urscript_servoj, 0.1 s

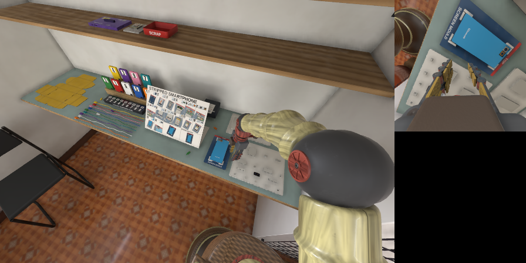R joints -29 7 37 91 1 44 -104, 500 266 868, 1 1 -100, 74 68 1, 43. Torso joints 130. Camera 40 233 1613, 52 31 -79, 52 -86 0
servoj([-0.5103, 0.1189, 0.6522, 1.5942, 0.0098, 0.7609, -1.8108])
rq_move(171)
set_torso([0.130])

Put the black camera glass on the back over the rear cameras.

servoj([-0.4790, 0.0973, 0.6574, 1.6218, 0.0058, 0.7576, -1.4934])
